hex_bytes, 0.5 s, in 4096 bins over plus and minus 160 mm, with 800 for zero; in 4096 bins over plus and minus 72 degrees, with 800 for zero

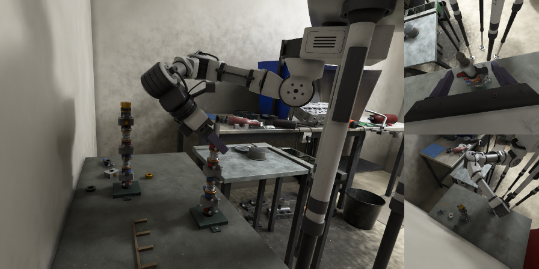R 49 172 583, 66 70 27, 38 0 -93, 86. Base. Camera 1167, 2 25 97, 100 -8 0

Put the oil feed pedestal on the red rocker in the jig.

7FC7FA5457B37EA848371800800800
